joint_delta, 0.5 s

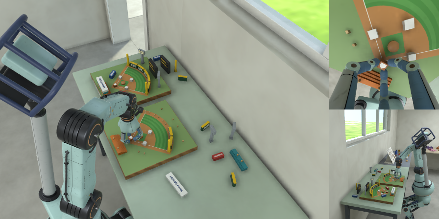R joints -32 -5 122 -8 52 138, 295 178 51, 1 1 -100, -20 -98 -1, 22, tips 0 -20 146, 16 9 145, -16 9 145. Torso joints 109. Base. Camera -77 -582 1154, 41 54 -74, 79 -61 -1

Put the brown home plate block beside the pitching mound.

R501507506499487501485t500502498i496499499m503497498 B500500500
